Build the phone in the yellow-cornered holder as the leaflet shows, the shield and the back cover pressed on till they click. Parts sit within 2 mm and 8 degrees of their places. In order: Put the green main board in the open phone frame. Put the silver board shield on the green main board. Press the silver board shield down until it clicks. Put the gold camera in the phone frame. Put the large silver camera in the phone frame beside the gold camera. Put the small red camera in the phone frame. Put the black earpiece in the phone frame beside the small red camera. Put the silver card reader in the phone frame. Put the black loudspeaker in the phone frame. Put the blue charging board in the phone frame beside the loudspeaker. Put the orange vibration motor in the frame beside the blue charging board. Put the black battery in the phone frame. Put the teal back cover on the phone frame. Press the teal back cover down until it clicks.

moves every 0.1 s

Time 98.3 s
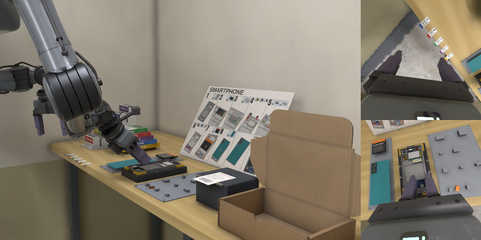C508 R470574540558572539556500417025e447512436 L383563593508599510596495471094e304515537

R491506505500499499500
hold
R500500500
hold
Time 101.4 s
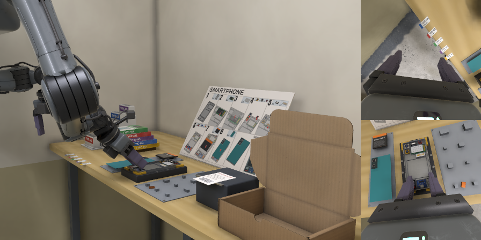C508 R468576541558572540557500418039e445513437 L383563593508599510596495471094e304515537

R513490473499510501500
R518497465499515502500
R519500462500516502500
R520501461499516501500
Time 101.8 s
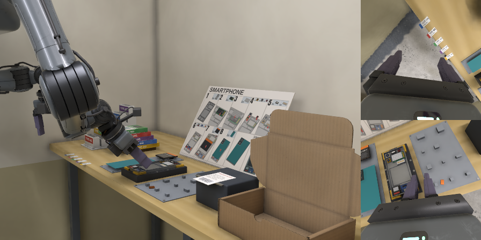C508 R474573528562573529542500409019e446510431 L383563593508599510596495471094e304515537

R517504464499515501500
R514509471499512501500
R508515483499507501500
R503518494
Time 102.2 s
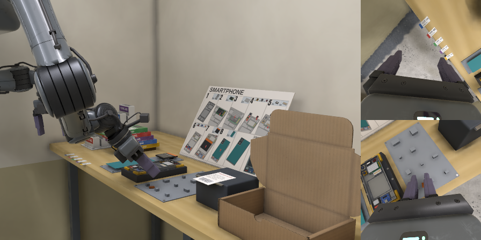C508 R482577514565575515523500403019e446509428 L383563593508599510596495471094e304515537

R500512499
R500504500
hold
hold
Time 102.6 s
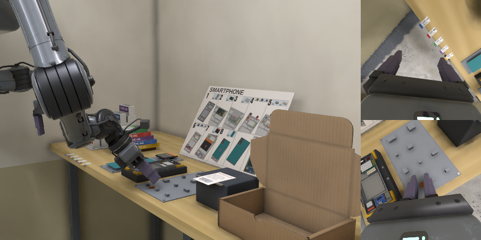C508 R482580513565575515522500402019e445509428 L383563593508599510596495471094e304515537

R501503502500496503500
R501506502499493507500
R501508499499495505500
R500509500
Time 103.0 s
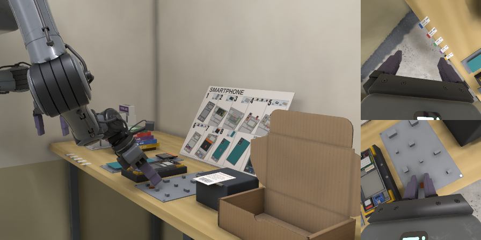C508 R483582514559578518528500404019e444507424 L383563593508599510596495471094e304515537

R498507501
hold
hold
hold
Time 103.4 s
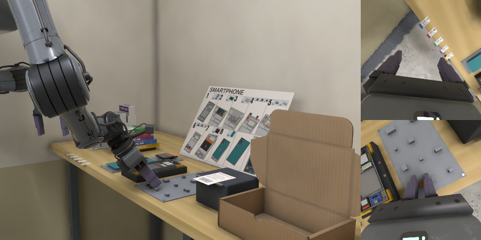C508 R482584514559579518529500404019e444508424 L383563593508599510596495471094e304515537

R500500501500500501490
hold
R500500500500500500500
hold
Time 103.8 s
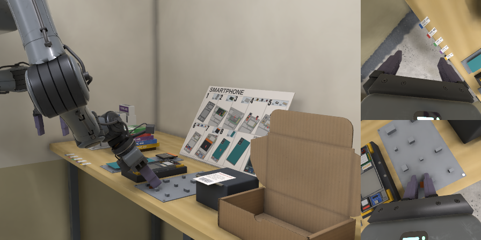C508 R482584514559579518529500404019e444508424 L383563593508599510596495471094e304515537

hold
hold
hold
hold
R500483502
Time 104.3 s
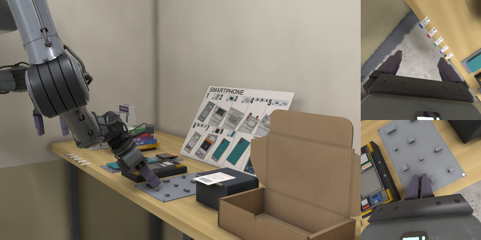C508 R482584514559579518529500404010e444508424 L383563593508599510596495471094e304515537

R498468506500499500500
R494473519500493500500
R487487533500486500500e502504509
R483495542500482500500e498508514
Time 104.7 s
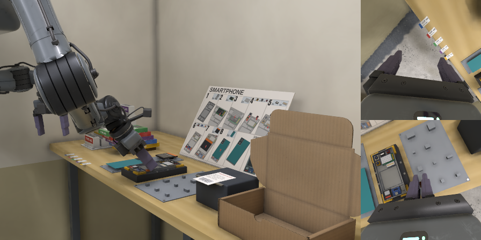C508 R478573525556579526542500409010e447507425 L383563593508599510596495471094e304515537

R482500542500483500500e497509516
R488504533500487500500
R492507522500491500500
R495506510
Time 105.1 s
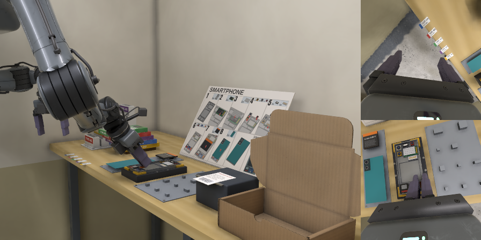C508 R473575537550579535557500418010e446510431 L383563593508599510596495471094e304515537

hold
hold
hold
R500503500
R500506500
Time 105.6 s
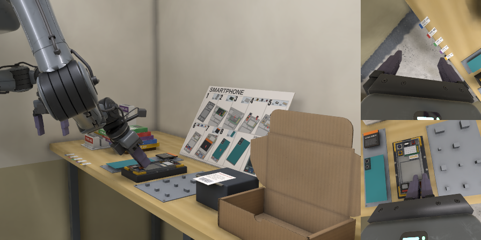C508 R472576537550579535557500418010e446511432 L383563593508599510596495471094e304515537

hold
hold
hold
R500500499500500500522
hold
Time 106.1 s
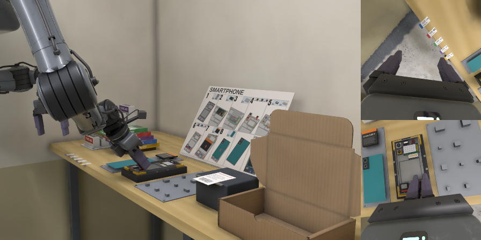C508 R472577537550579535557500418010e445511432 L383563593508599510596495471094e304515537

R500500500
hold
hold
hold
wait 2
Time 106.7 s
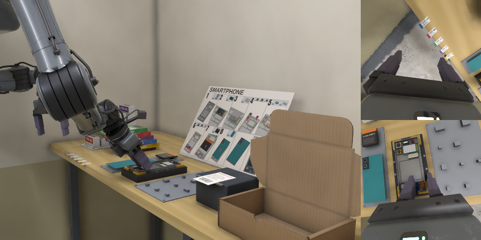C508 R472577537550579535557500418032e445511432 L383563593508599510596495471094e304515537

R503492510501500500540
R507486522501500499500
R511489536501500498500
R512496545502500497500
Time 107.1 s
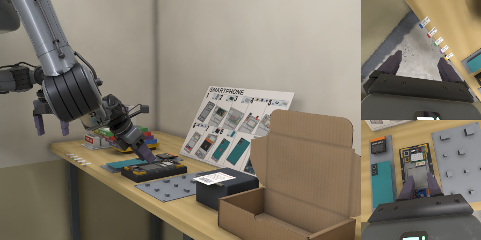C508 R475573546551578536557500418042e447513439 L383563593508599510596495471094e304515537

R513499549502500497500
R514500549502500497500e499507545
R514499549502500496500e497505546
R513499549502499496500
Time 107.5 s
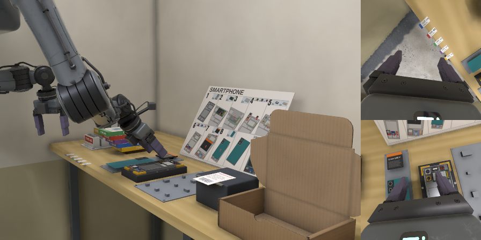C508 R481573568555574539557500418072e446516460 L383563593508599510596495471094e304515537

R513499549503499497500
R514499548503500497500
R513500546502500497500
R511502543502500497500
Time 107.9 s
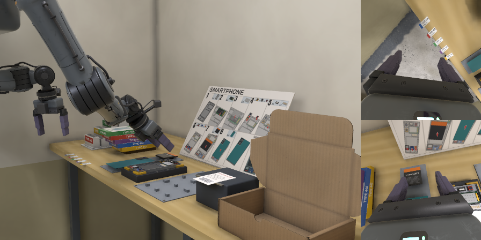C508 R486573589559569542558500418072e445513480 L383563593508599510596495471094e304515537

R507509529
R503515514
R501512503
hold
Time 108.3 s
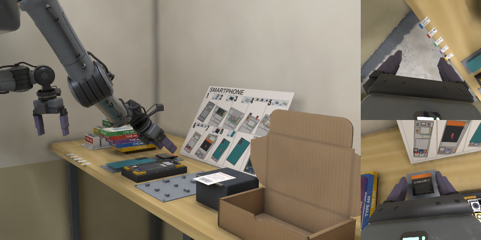C508 R488577598560568542558500418072e443511491 L383563593508599510596495471094e304515537

hold
R500504500
R500508500
R500509501
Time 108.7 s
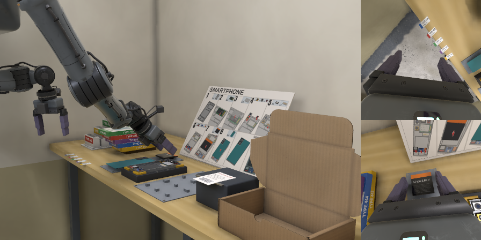C508 R488579598560568542558500418072e442511492 L383563593508599510596495471094e304515537

R500507501
R500504501
hold
hold
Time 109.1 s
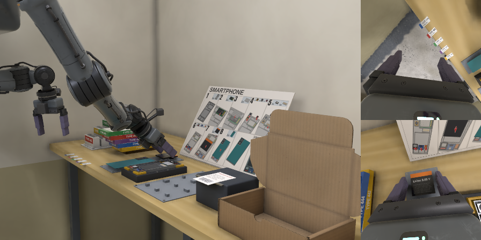C508 R488581598560568542558500418072e441510493 L383563593508599510596495471094e304515537

hold
R500500499500499500486
hold
hold
hold
